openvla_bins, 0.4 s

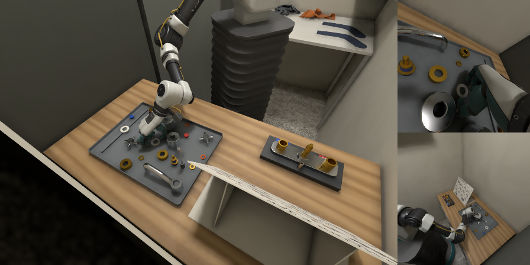R -178 38 737, 4 65 76, -87 40 -29, 29, tips 16 16 107, 16 77 108, 6 43 74, -10 40 66, -21 39 60. Base. Camera 589, -4 -65 -76

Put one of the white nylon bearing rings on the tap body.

128 129 130 128 128 128 77 128 128 128 128 128 128 128 128 128 128 128 128 128 128 128 128 128 128
